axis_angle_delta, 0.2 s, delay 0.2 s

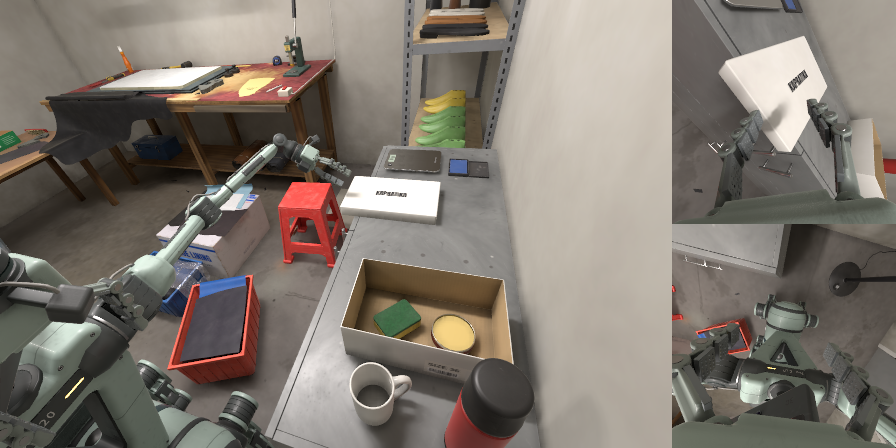R 330 50 337, 0 0 -100, 0 -100 0, 116. L 356 864 93, 84 7 -54, 53 -32 79, 68. Camera 679 2 665, -30 70 -65, 95 30 -12

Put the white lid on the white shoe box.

right position: 0.0 0.0 0.0
left position: -3.3 0.6 -2.5; rotation: -0.83 -0.51 0.22 15.4; gripper: 6.5
